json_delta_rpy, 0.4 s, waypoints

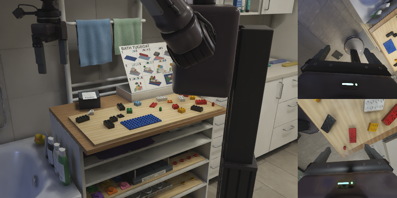R 18 -641 115, 0 0 -100, 34 -94 0, 110. L 470 208 424, 0 0 -100, 0 -100 0, 110. Base. Camera 29 937 618, 19 -92 -35, -98 -21 1

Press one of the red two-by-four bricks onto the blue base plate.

{"right": {"position": {"x": 21.1, "y": -13.4, "z": -29.8}, "rotation": {"roll": 0.1, "pitch": -0.4, "yaw": 0.3}, "grip": 0.66}, "left": {"position": {"x": -0.2, "y": -0.1, "z": 0.2}}}
